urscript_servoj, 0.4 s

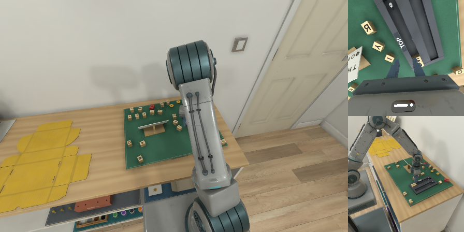R joints -11 35 -24 111 21 39 -9, 527 -61 71, -1 0 -100, -29 -96 1, 36. Torso joints 507. Base. Camera 2 134 719, 68 -14 -72, -20 -98 0
servoj([-0.1963, 0.6138, -0.4127, 1.9382, 0.3706, 0.6783, -0.1496])
rq_move(172)
set_torso([0.507])
set_base([0.000, 0.000, 0.0000])

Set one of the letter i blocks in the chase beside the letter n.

servoj([-0.3889, 0.6979, -0.5485, 1.8842, 0.5366, 0.7101, 0.3779])
set_base([0.000, 0.000, 0.0005])
